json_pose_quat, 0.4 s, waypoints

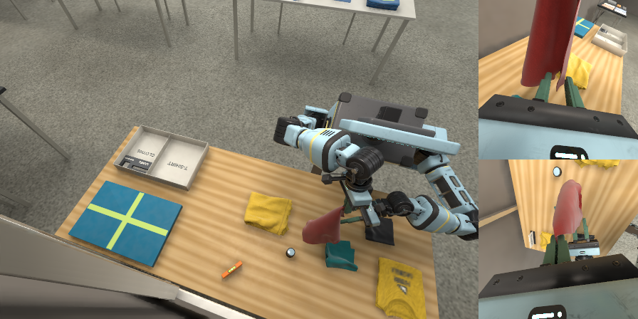R 532 -90 394, 20 15 -97, -91 -34 -24, 2. L 489 -56 221, 38 -82 -42, -91 -42 0, 27. Base. Camera 908 -321 1136, -51 -19 -84, -32 95 -2
{"right": {"position": [0.532, -0.090, 0.394], "rotation": [0.120, -0.816, 0.563, -0.041], "gripper": 0.002}, "left": {"position": [0.489, -0.056, 0.221], "rotation": [0.291, 0.709, -0.456, 0.452], "gripper": 0.027}, "base": [0.000, 0.000, 0.000]}

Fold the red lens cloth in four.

{"right": {"rotation": [0.121, -0.816, 0.564, -0.041], "gripper": 0.000}, "left": {"position": [0.489, -0.057, 0.221], "rotation": [0.289, 0.711, -0.453, 0.453], "gripper": 0.001}}
